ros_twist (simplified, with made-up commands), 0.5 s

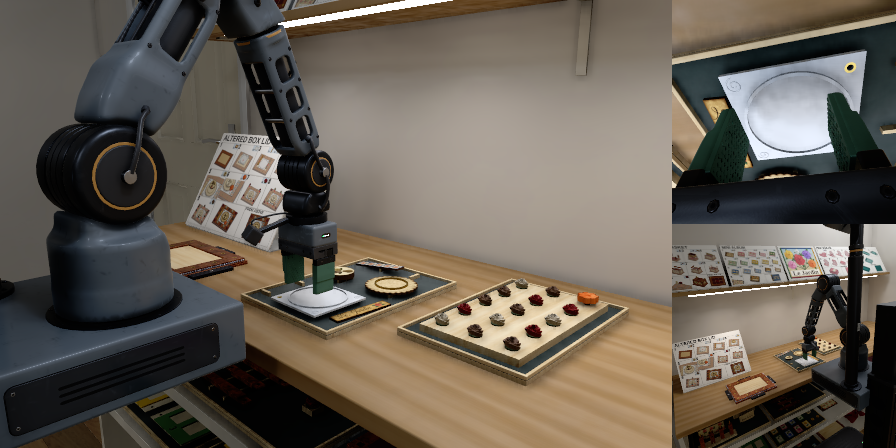R 396 29 862, 0 0 -100, 1 100 0, 66. Base. Camera -180 -663 1165, 66 71 -22, 73 -68 -1

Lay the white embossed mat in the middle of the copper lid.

twist: {linear: {x: 0.008, y: 0.016, z: -0.022}, angular: {x: 0.00, y: 0.00, z: 0.00}}
gripper: {position: 0.066}
cmd_vel: {linear: {x: 0.000, y: 0.000}, angular: {z: 0.000}}
